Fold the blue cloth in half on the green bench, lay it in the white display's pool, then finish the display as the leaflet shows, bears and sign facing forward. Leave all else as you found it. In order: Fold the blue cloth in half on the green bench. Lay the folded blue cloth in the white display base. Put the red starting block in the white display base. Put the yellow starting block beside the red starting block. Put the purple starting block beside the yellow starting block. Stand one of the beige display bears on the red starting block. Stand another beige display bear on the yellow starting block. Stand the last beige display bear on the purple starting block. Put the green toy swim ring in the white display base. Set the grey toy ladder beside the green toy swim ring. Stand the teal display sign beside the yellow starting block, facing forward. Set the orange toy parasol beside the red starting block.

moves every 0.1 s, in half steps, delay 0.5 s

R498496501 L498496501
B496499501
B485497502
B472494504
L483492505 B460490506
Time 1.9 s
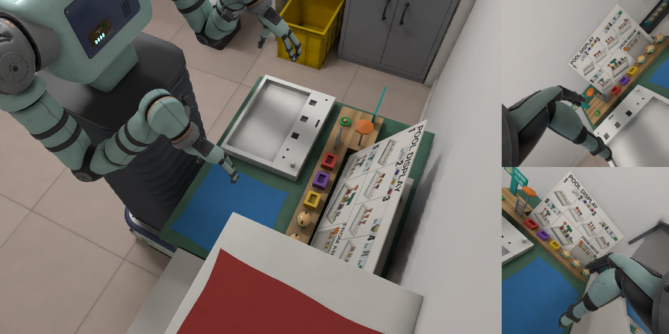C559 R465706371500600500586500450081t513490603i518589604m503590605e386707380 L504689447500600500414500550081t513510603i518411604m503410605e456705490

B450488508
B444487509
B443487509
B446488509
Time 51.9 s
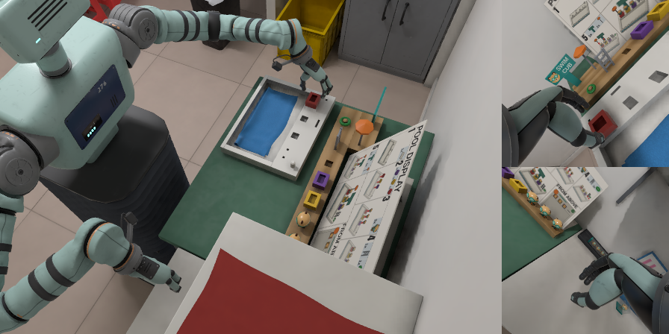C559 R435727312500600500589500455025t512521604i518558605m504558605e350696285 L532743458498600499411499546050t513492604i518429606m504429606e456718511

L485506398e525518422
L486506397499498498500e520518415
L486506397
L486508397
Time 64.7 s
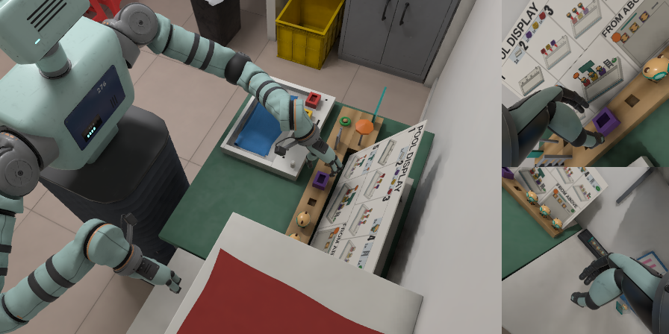C559 R435727312500600500589500455025t512521604i518558605m504558605e350696285 L531745389499600500410499543050t513492604i518430605m503430605e475718463

hold
hold
hold
hold
hold
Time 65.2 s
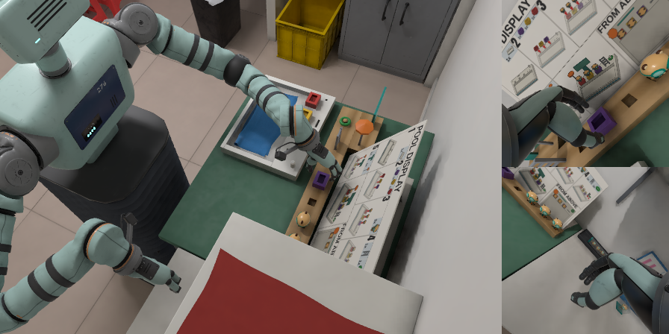C559 R435727312500600500589500455025t512521604i518558605m504558605e350696285 L531747388500600500410500543050t513492604i518430605m503430605e474719462

hold
L498508501
L497520499
L497526499
L499528503
L499522503
L498512501
hold
L499498503
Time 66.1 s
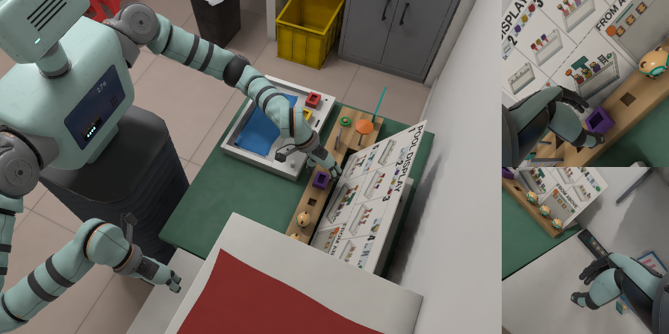C559 R435727312500600500589500455025t512521604i518558605m504558605e350696285 L531750388500600500410500543050t513492604i518430605m503430605e474720462

hold
hold
Lt500497500i500503500m500503500
Lt500494500i500505500m500505500
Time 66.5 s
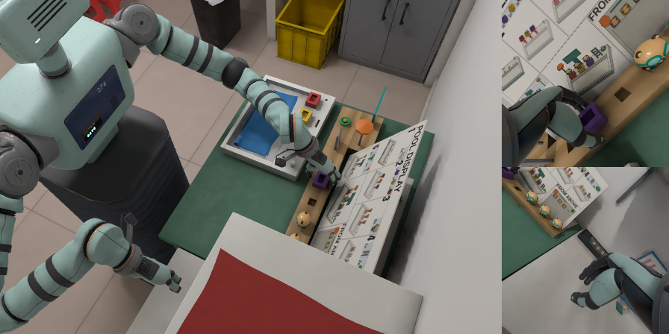C559 R435727312500600500589500455025t512521604i518558605m504558605e350696285 L531755388500600500410500543050t513492604i518430605m503430605e473722462

Lm500505500
Lt500495500i500505500m500505500
Lt500496500i500505500m500505500
Lt500496500i500505500m500506500
Lt500496500i500501500m500501500
Lt500496500
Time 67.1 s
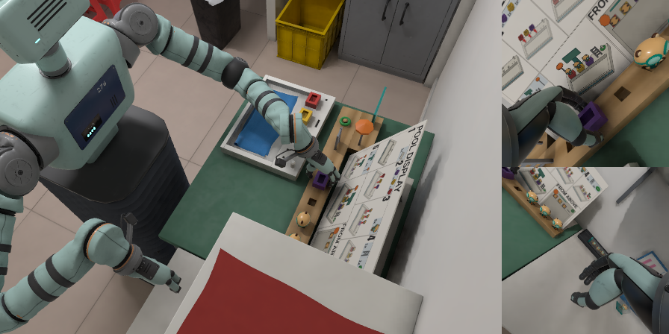C559 R435727312500600500589500455025t512521604i518558605m504558605e350696285 L531755388500600500410500543043t513489604i518433605m503433606e473722462

Lt500501500i500501500m500502499
Lt500496499i500505499m500505499
Lt500491498i500509498m500507498
Lt501487497i500511498
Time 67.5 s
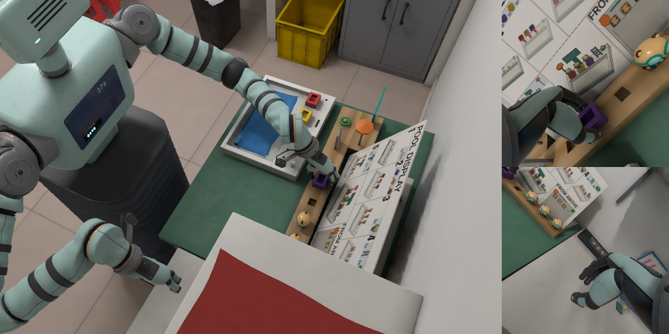C559 R435727312500600500589500455025t512521604i518558605m504558605e350696285 L531755388500600500410500543034t513484604i518437606m503437606e473722462

L497494503
L497474503m500506499
L494454507
L486438528
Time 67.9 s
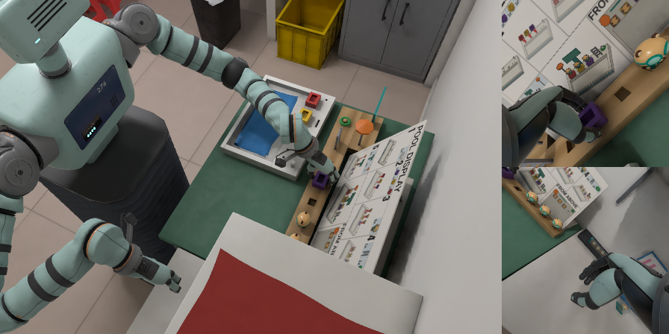C559 R435727312500600500589500455025t512521604i518558605m504558605e350696285 L531755388500600500410500543033t513483604i518437605m503437606e473722462

L480434554
L474454576
L469476585500502500500
L471490580
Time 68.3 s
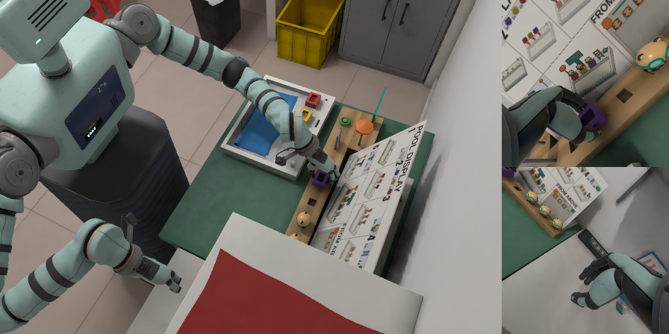C559 R435727312500600500589500455025t512521604i518558605m504558605e350696285 L531752388500600500410500543031t513482604i518438605m503438605e473721462

L472500573
L470508578501502502500
L467512586
L471518575
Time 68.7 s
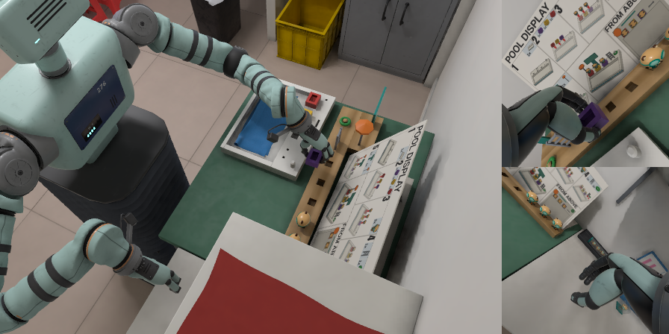C559 R435727312500600500589500455025t512521604i518558605m504558605e350696285 L526741400501600499410501544031t513483604i518439605m503439605e473721472

L478524555
L487522532
L497516512
L499508503
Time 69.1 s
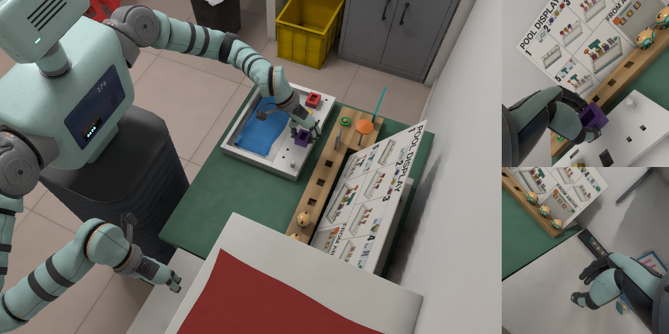C559 R435727312500600500589500455025t512521604i518558605m504558605e350696285 L521742415501600499411501545031t513483604i518439605m503439605e467723489

hold
hold
hold
hold
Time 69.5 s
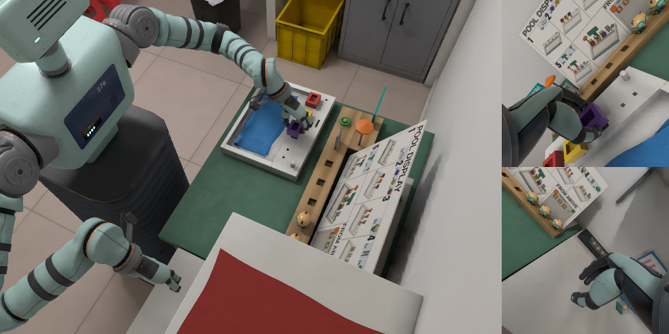C559 R435727312500600500589500455025t512521604i518558605m504558605e350696285 L516747427501600499411501545031t513483604i518439605m503439605e460723500

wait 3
L500504500501504502500
L502510499503504503500
L502512499
L500512500500502500500
L498514501
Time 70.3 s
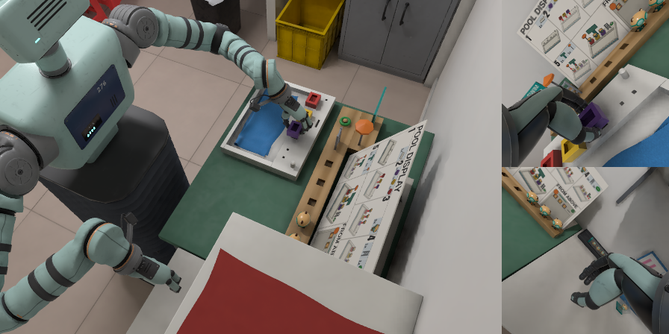C559 R435727312500600500589500455025t512521604i518558605m504558605e350696285 L516748428500600500411500545031t513483604i518439605m503439605e459724501

L498512501
L498506501
hold
hold
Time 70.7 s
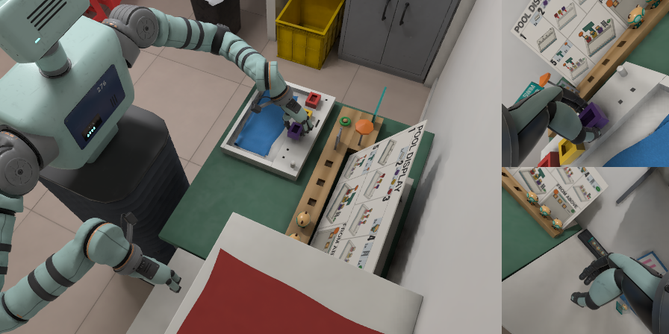C559 R435727312500600500589500455025t512521604i518558605m504558605e350696285 L516750427499600501412498547031t513483604i518439605m503439605e459724500

hold
hold
Lt500493499i500504499m500502499
Lt499500500i500501500m500501500
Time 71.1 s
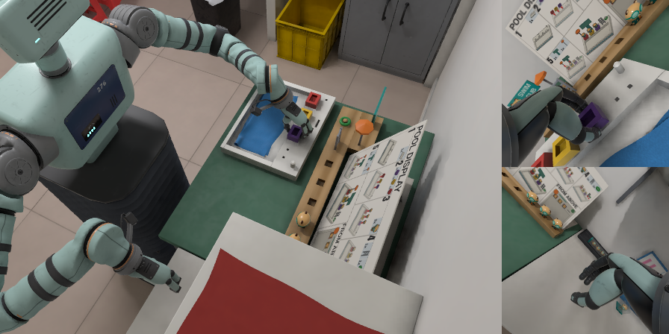C559 R435727312500600500589500455025t512521604i518558605m504558605e350696285 L516753427499600501412499547031t513483604i518439605m503439605e458725500

Lt500501500i500499500m500499500
Lt500502500i500498500m500498500
Lt500502500i500498500m500497500
Lt500503500i500497500m500497500
Lt500506500i500494500m500493500
Lt500505500i500494500
Lm500496500
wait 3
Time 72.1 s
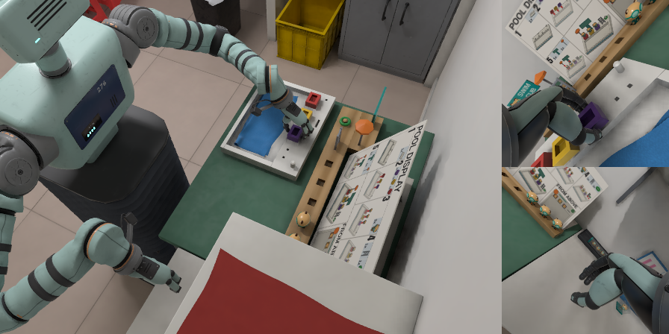C559 R435727312500600500589500455025t512521604i518558605m504558605e350696285 L516753427499600501412499547038t513487604i518436605m503435606e458725500

L498486501
L498464501
L499440498
L498416496
L498420475
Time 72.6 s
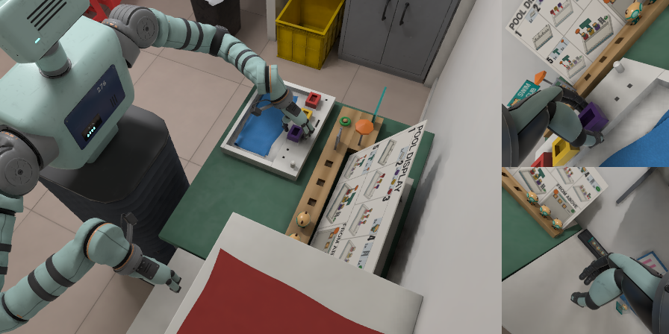C559 R435727312500600500589500455025t512521604i518558605m504558605e350696285 L516753427499600501412499547048t513491604i518431605m503430605e458725500

L498444444500498500500
L498470418
L497490406
L497500401
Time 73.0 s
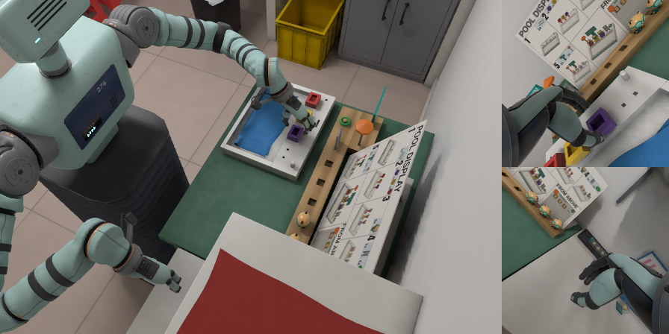C559 R435727312500600500589500455025t512521604i518558605m504558605e350696285 L516744427499600501412499547048t513491604i518431605m503430606e461722500

L497504401497498499500
L495504402
L495504402
L497504401499498498500
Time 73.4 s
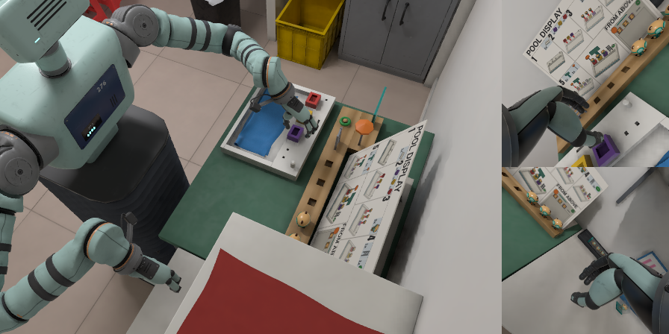C559 R435727312500600500589500455025t512521604i518558605m504558605e350696285 L516734413499600501411499546048t513491604i518431605m503430606e470717491

L497504401
L497504401
L498504403497500497500
L498512418497498497500
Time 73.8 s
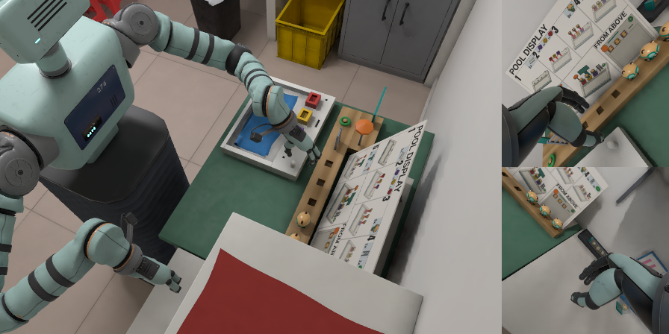C559 R435727312500600500589500455025t512521604i518558605m504558605e350696285 L516735391499600501411499546048t513491604i518431605m503430606e475718471

L496526445
L497528473
L501522491
L500512500
